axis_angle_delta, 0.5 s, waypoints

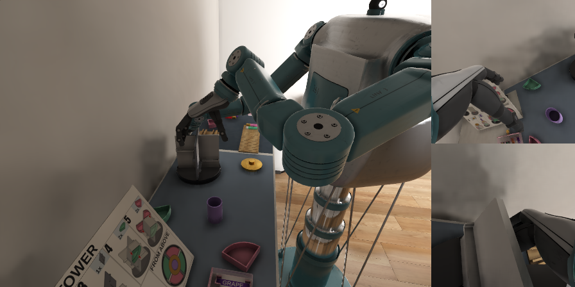R 551 -345 890, -4 6 -100, 61 -79 -7, 15, tips 15 32 125, 24 62 126, 6 62 126. L 469 61 1152, 0 0 -100, -100 0 0, 96, tips 15 12 123, 23 -106 124, 6 -106 125. Base. Camera 478 638 1465, -6 -87 -49, -100 8 -2

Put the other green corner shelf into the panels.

right position: -0.9 -1.1 9.8; rotation: -0.01 0.01 1.00 11.2; gripper: 1.5; thumb: 0.0 0.0 0.0; index: 0.0 0.0 0.0; middle: 0.0 0.0 0.0
left position: 0.0 0.0 0.0; middle: 0.0 0.0 0.0
